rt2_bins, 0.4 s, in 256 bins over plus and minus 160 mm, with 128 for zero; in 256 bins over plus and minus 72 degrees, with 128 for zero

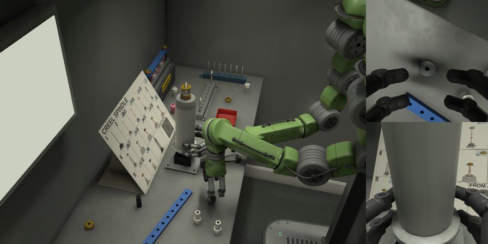R 604 -16 864, 98 18 -8, 18 -98 0, 65, tips 18 -43 146, 18 39 147, -18 47 146, -18 -52 146. L 474 171 831, 0 0 -100, -31 95 0, 43, tips 19 30 131, 18 -29 131, -18 -30 131, -18 30 131. Base. Camera 415 1080 1812, 14 -78 -61, -98 -19 1

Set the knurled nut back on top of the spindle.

0 128 128 126 128 128 128 153 128 124 130 128 132 133 128 133 133 128 123 133 128 128 128 128 128 128 169 128 126 128 128 129 128 128 129 128 128 127 128 128 128 128
